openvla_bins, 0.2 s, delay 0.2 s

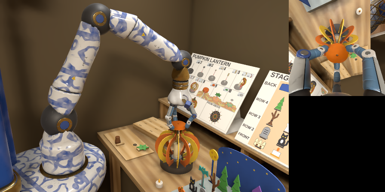R 133 109 995, 0 94 33, -94 -11 32, 52, tips 0 -33 146, 29 17 146, -30 18 146. Base. Camera 616, 1 -95 -33

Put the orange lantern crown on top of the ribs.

128 131 128 128 128 128 67 128 128 128 128 128 128 128 128 128 128 128 128
